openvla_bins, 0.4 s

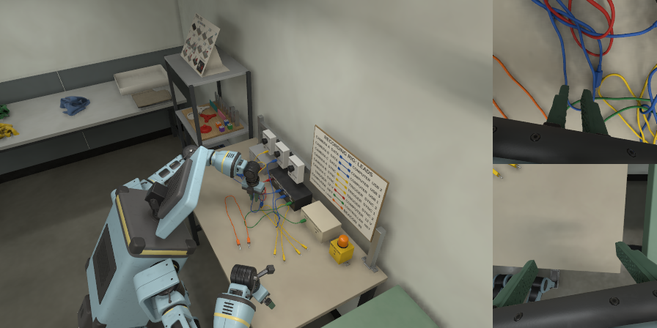R 54 488 1245, 30 58 76, 65 45 -61, 110. L 41 183 1769, 7 73 67, 89 25 -37, 18. Base. Camera 1310, -4 -78 -63

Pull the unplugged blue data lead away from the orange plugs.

128 128 128 128 128 128 255 123 136 136 126 113 114 43 128 128 128
